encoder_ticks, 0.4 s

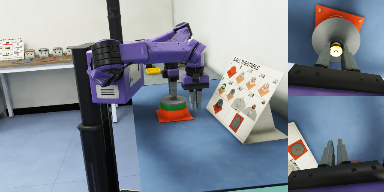R joints 137 60 50 117 -39 -100 -30, 443 -260 1012, 0 -1 -100, -95 -31 0, 12. L joints 111 26 82 127 -45 -95 -32, 311 14 981, 0 0 -100, 36 -93 0, 29. Torso joints 730. Base. Camera 533 -1302 1385, -26 92 -30, 97 25 -7
3606,2733,2616,3377,1601,912,1709,12,3316,2341,2977,3488,1535,962,1683,29,730,0,0,2048

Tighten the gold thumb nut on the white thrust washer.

3607,2733,2616,3379,1601,912,1711,12,3175,2349,3087,3490,1528,813,1115,23,730,0,0,2048
